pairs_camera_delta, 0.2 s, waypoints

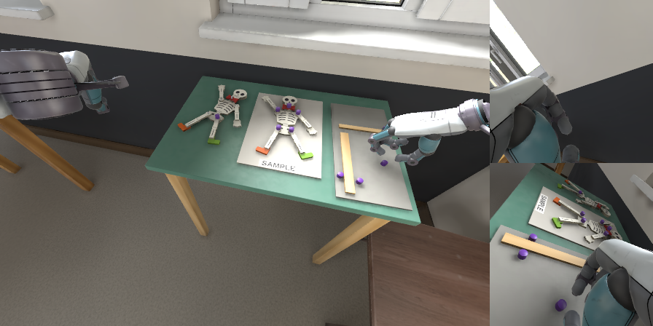R 396 -18 564, -1 59 81, -85 -43 30, 13, tips 24 35 133, 26 82 135, 9 54 93. L -371 -169 521, -21 24 95, 44 89 -12, 8, tips 25 -38 133, 26 -79 136, 9 -54 93. Base. Camera 471, 0 -59 -81

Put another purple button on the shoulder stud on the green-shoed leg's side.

R: position x=-5 y=+12 z=+6 grip=-1 thumb thumb_x=+0 thumb_y=+0 thumb_z=+0 middle middle_x=+0 middle_y=+0 middle_z=+0 | L: position x=+0 y=+0 z=+0 grip=+1 thumb thumb_x=+0 thumb_y=+0 thumb_z=+0 middle middle_x=+0 middle_y=+0 middle_z=+0
